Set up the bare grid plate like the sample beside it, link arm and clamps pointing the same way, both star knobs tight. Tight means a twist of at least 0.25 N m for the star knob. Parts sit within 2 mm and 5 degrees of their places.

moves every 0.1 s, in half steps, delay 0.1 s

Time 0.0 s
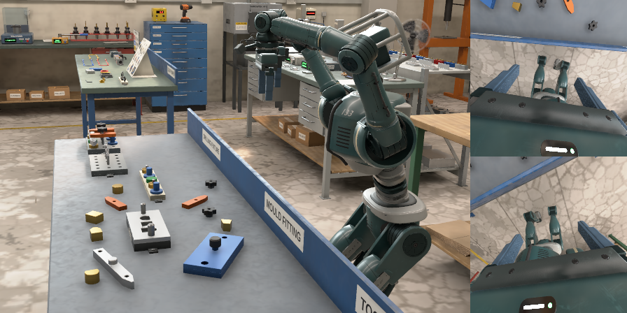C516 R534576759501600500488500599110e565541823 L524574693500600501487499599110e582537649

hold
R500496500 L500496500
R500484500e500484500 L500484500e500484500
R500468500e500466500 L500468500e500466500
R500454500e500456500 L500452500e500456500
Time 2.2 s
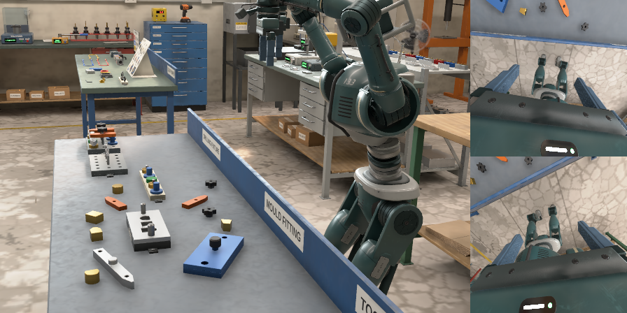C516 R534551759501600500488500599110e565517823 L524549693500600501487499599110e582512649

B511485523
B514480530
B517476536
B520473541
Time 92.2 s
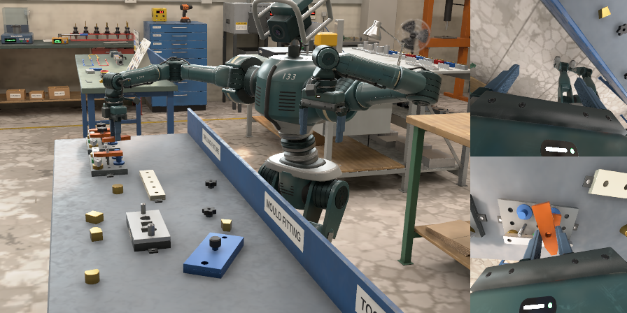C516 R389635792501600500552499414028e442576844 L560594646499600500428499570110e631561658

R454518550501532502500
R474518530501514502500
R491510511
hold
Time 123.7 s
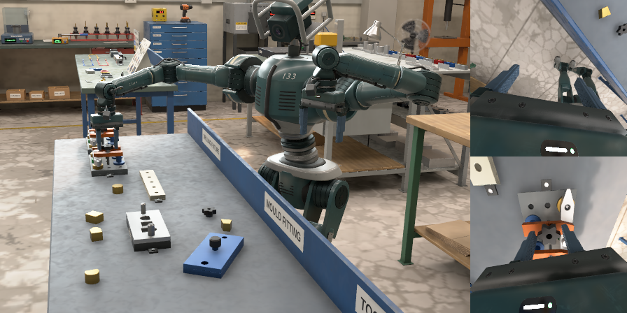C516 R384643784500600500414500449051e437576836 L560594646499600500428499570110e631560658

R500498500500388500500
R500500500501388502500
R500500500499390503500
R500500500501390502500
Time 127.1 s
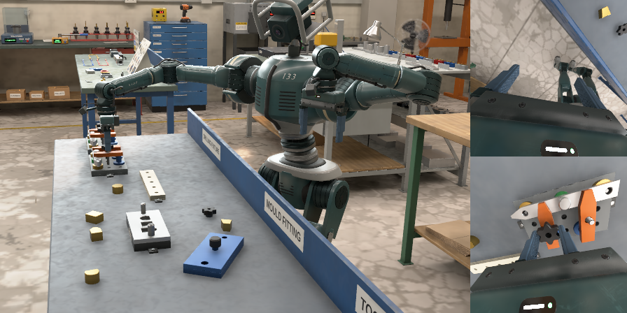C516 R384643784500600500477500597038e437576836 L560594646499600500428499570110e631560658

R500500500499606498500
R500500500499610498500
R500500500499612498500
R500500500499612498500
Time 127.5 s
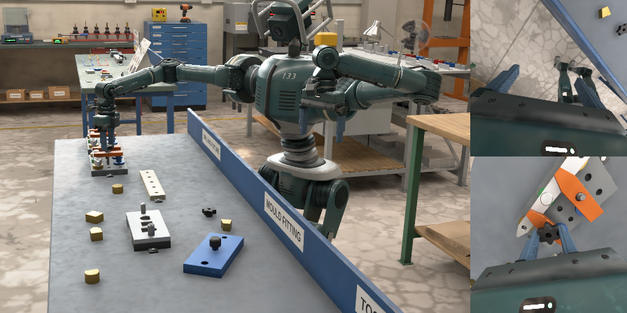C516 R384643784500600500545500589038e437576836 L560594646499600500428499570110e631560658

R500500500499610498500e500494500 Le501500502
R500500500496610498500 Le499506498
R502500499496610498500
R503500501497612499500
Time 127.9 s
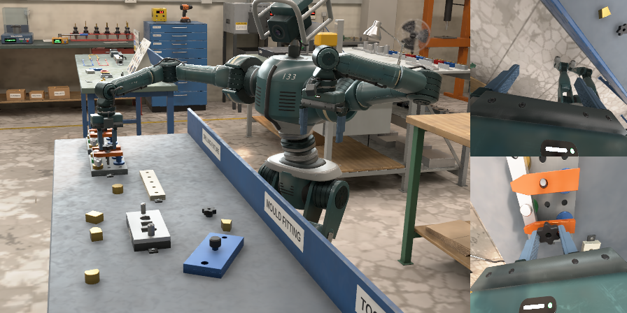C516 R384643784500600501595500530038e437575835 L560594646499600500428499570110e631560658

R503500501497612499500
R503500501496610498500
R503500501497612499500
R503500501497612499500
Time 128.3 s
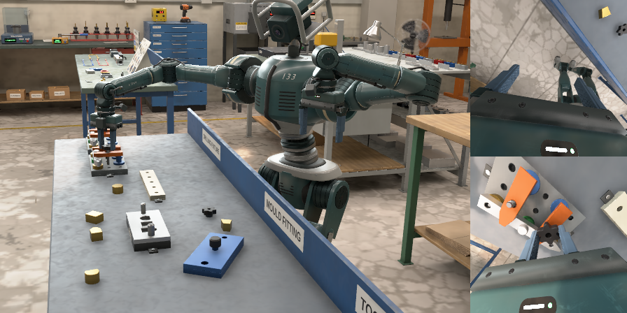C516 R384643784500600501587501452038e437576835 L560594646500600500428500570110e631561658

R503500501497610499500e501496502
R504500499497610499500
R504500499497612499500
R504500499497612499500
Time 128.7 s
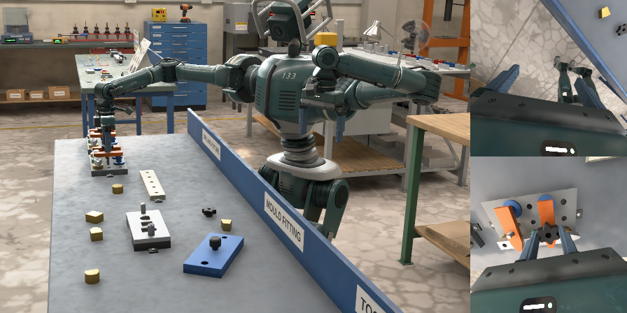C516 R384643784500600501526501403038e437575835 L560594646499600500428499570110e631560658

R504500499496610501500
R504500499496610501500
R503500498496610501500e502496503 Le501500502
R503500498496610501500
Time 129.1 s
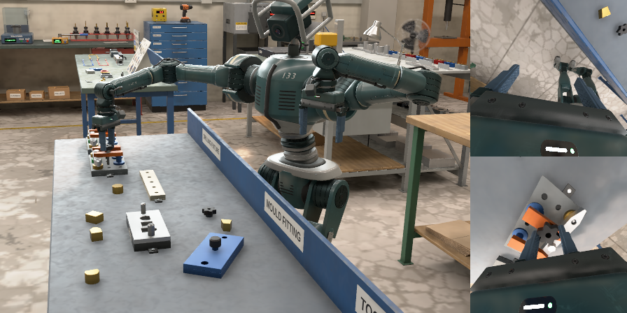C516 R384643784500600502448501415038e437576835 L560594646500600500428499570110e631560658

R503500498496612501500
R503500498496612501500
R503500498496610501500
R502500496496604501500
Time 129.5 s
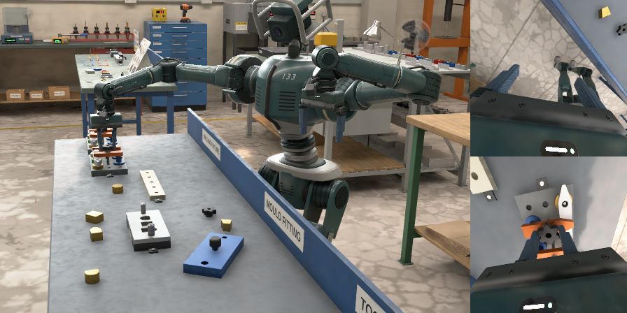C516 R384643784501600502402501479038e437575835 L560594646500600500428500570110e631560658

R502500496496566501500
hold
R501500497497504502500
hold
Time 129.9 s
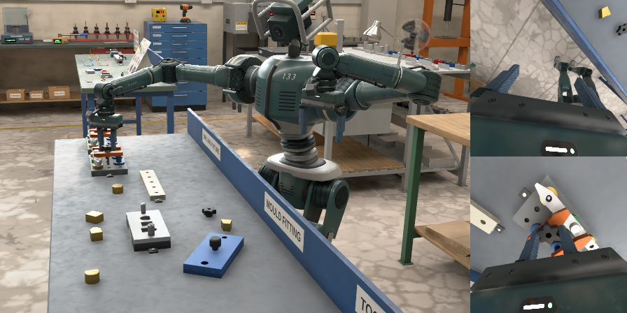C516 R384643784501600502404501527038e437576835 L560594646500600500428500570110e631560658

hold
R501500497497500502513
hold
hold
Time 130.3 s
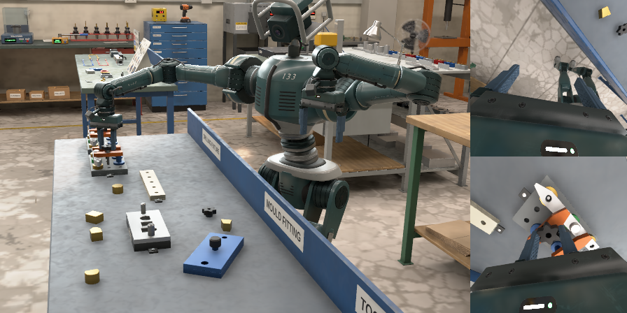C516 R384643784501600502404501528039e437576835 L560594646500600500428500570110e631560658

hold
R500500500498492501500
R500500500498454501500
R500500500500414500500e502494499
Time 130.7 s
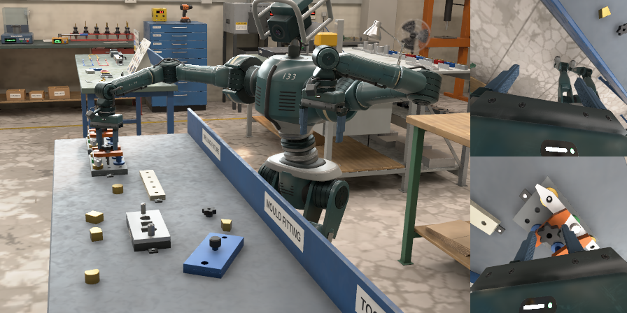C516 R384643784500600500404500526051e437576835 L560594646499600500428499570110e631560658

R500500500501394502500
R499500498499390503500
R500502500501390502500
R500500500501388502500
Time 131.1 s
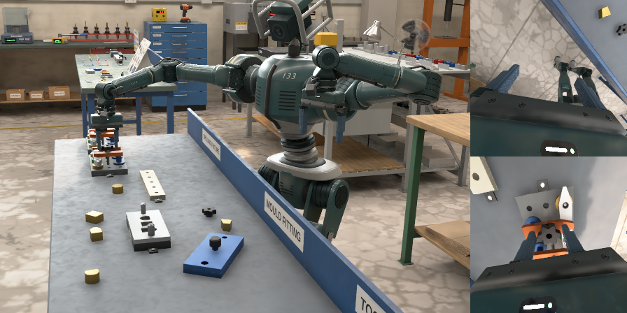C516 R384643784500600500409500458051e437575836 L560594646499600500428499570110e631560658

R500500500501388502500
R500500500500390500500
R500500500500390500500e499494498 Le501500502
R500500500501390502500
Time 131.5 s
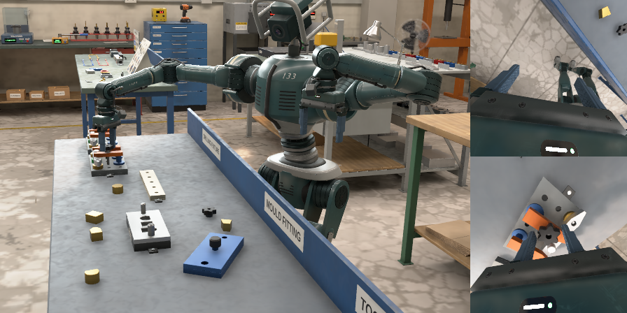C516 R384643784500600500467500406051e437576836 L560594646499600500428499570110e631560658

R500498500499390503500
R500500500501388502500
R500500500501390502500
R500500500501390502500
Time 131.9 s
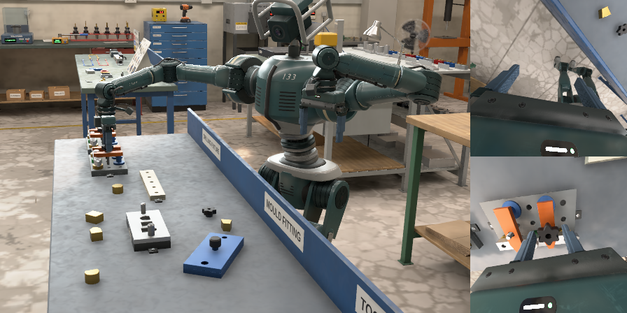C516 R384643784500600500545500411051e437576836 L560594646499600500428499570110e631560658

R501500502500390500500
R500500500500388500500e499496496
R500500500501388502500
R499500498501390502500
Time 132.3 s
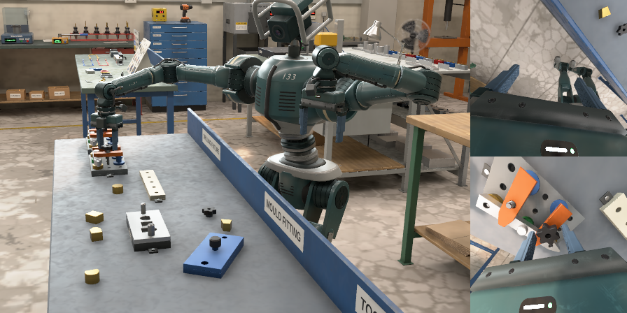C516 R384643784500600500596500471051e437576836 L560594646499600500428499570110e631560658

R500500500501390502500
R500500500500390500500
R500500500500390500500
R500500500501390502500
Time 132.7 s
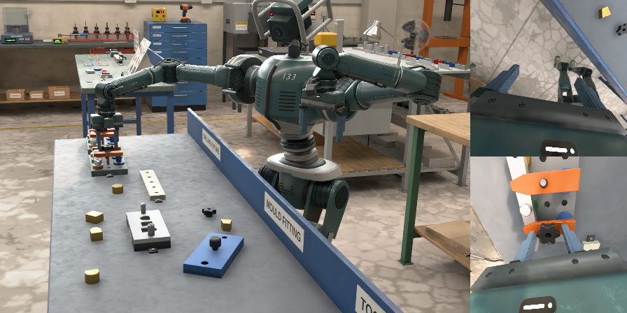C516 R384643784500600500587500549051e437576836 L560594646499600500428499570110e631560658

R500502500501388502500e502496499
R500500500500388500500 Le498506497
R500498500500390500500
R500500500501398502500
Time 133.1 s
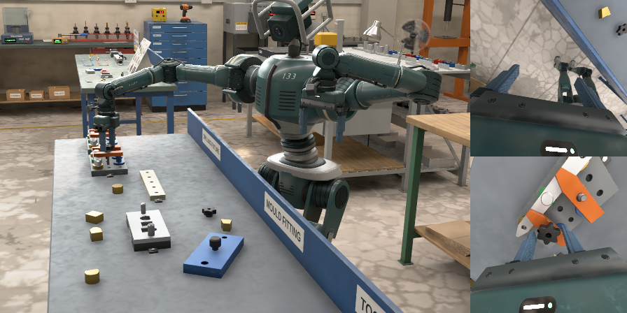C516 R384643784500600500524500597051e437576835 L560594646499600500428499570110e631560658

R500500500501434502500
R500500500500474500500
R500500500
hold
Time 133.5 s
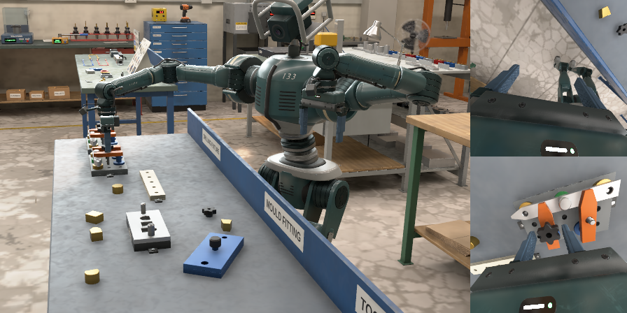C516 R384643784500600500476500597051e437576836 L560594646500600500428499570110e631561658

R500500500500500500477
hold
hold
hold
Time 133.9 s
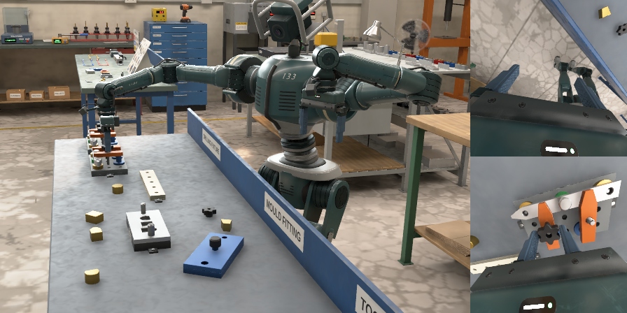C516 R384643784500600500475500597039e437576836 L560594646499600500428499570110e631561658

hold
hold
R502500499500508500500
R502500499500546500500
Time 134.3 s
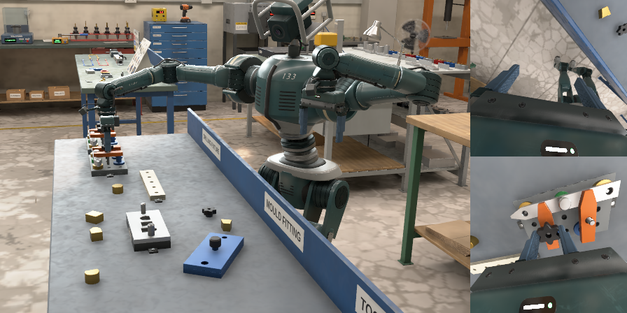C516 R384643784500600500476500597038e437576836 L560594646499600500428499570110e631561658

R502500499499586498500
R500500500499608498500e500494500 Le500502500
R500500500499612498500
R500500500499612498500
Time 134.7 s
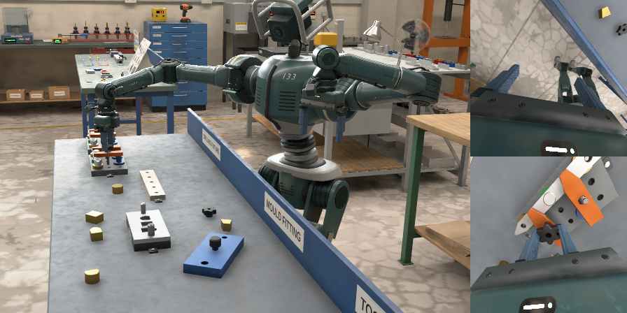C516 R384643784500600501537500593038e437576836 L560594646499600500428499570110e631561658

R500500500497614499500
R500500500497614499500
R502500499496612498500
R502500499496612498500e503496501
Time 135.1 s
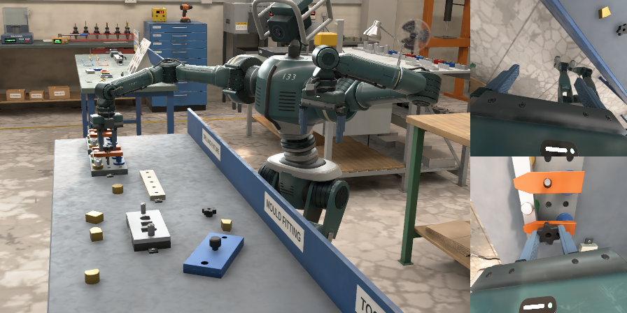C516 R384643784500600501593500537038e437576835 L560594646500600500428499570110e631561658

R503500501497612499500
R503500501497612499500
R503500501497612499500
R503500501497614499500
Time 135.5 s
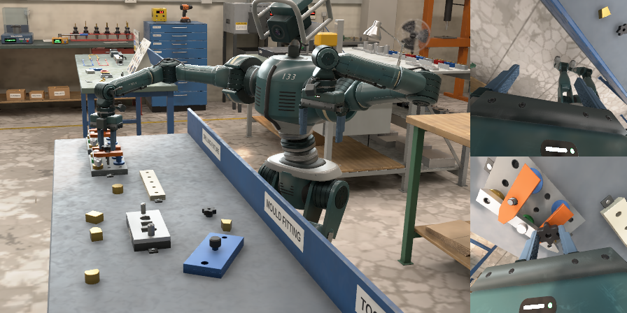C516 R384643784500600501591501458038e437576835 L560594646500600500428500570110e631561658

R503500501497614499500
R503500501497614499500e505496504
R504500499497612499500
R504500499497612499500
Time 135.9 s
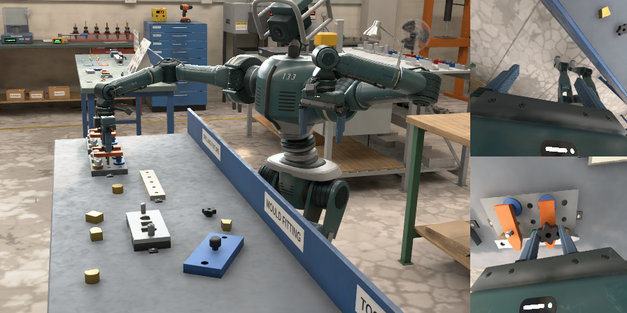C516 R384643784500600501531501405038e437576835 L560594646500600500428500570110e631561658

R504500499497612499500
R504500499497612499500
R503500498496614501500
R503500498496614501500e502496503
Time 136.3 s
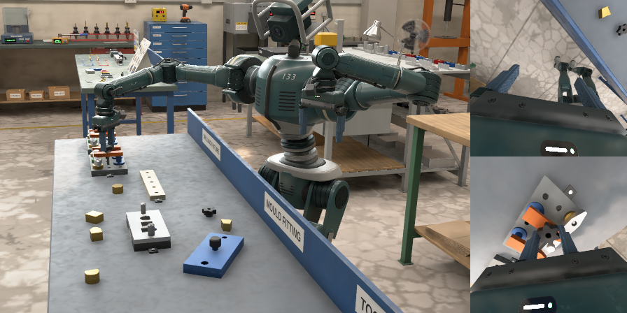C516 R384643784500600502451501413038e437576835 L560594646500600500428500570110e631561658

R503500498496604501500
R503500498496568501500
hold
hold
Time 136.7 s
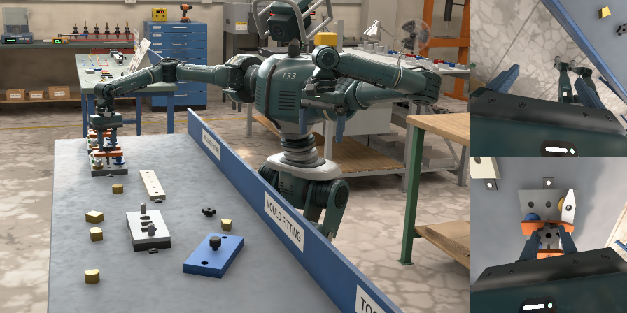C516 R384643784500600501411501454038e437575835 L560594646500600500428500570110e631560658

hold
R503500498497506499519
hold
hold
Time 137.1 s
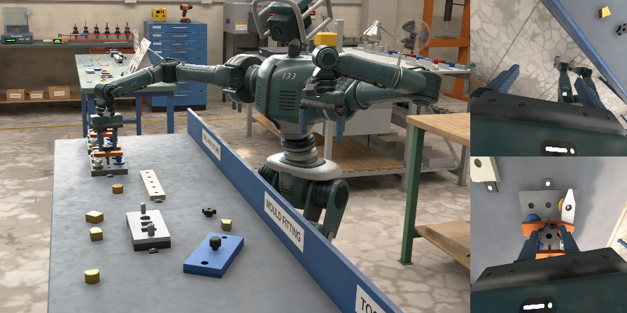C516 R384643784501600501410501456047e437575835 L560594646500600500428499570110e631560658

R498500501498500501500
hold
hold
R506488494
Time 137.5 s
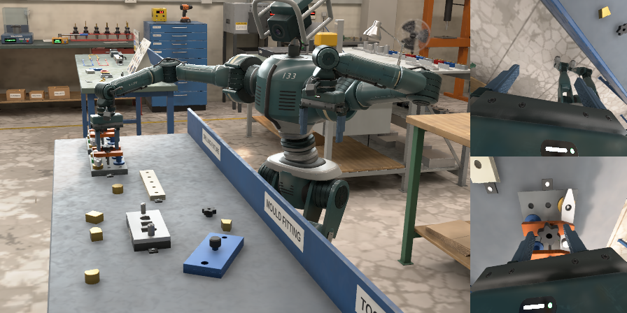C516 R384643784500600500410500456057e437575835 L560594646499600500428499570110e631560658

R513470484
R530460465500490500500
R550466442500472500500
R565480425500456500500
